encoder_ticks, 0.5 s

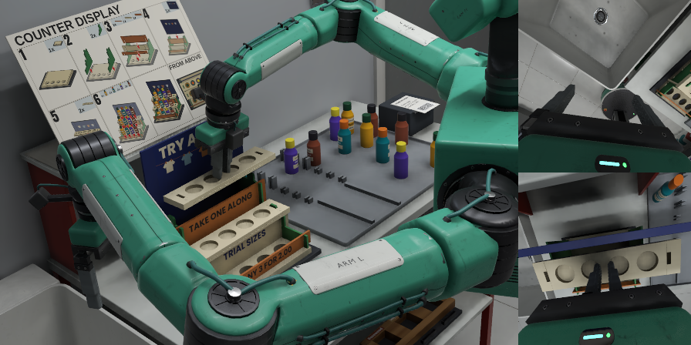R joints 108 29 -104 98 95 -84 92, 618 -113 210, 16 -8 -98, -41 -91 0, 13. L joints 98 53 -84 92 -85 103 -140, 617 345 259, 0 0 -100, 0 -100 0, 110. Torso joints 636. Base. Camera 35 1181 939, 32 -83 -46, -94 -32 -8
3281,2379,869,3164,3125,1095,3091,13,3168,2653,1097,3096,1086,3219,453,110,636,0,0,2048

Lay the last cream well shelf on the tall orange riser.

3250,2343,865,3116,3101,1113,3093,1,3168,2654,1098,3096,1087,3219,452,110,636,0,0,2048
